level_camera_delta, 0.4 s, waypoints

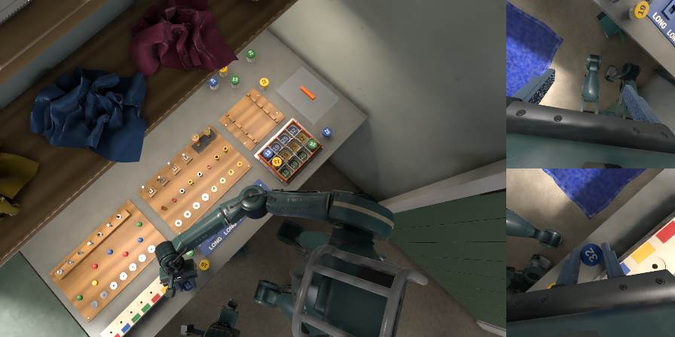R -230 1181 -137, 14 84 -53, -96 -1 -27, 35. L -83 1008 -216, 0 100 0, 38 -1 93, 110. Base. Camera 1239, 0 97 23, 100 0 0

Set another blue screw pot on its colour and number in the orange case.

R505411507500500500494 L500500500
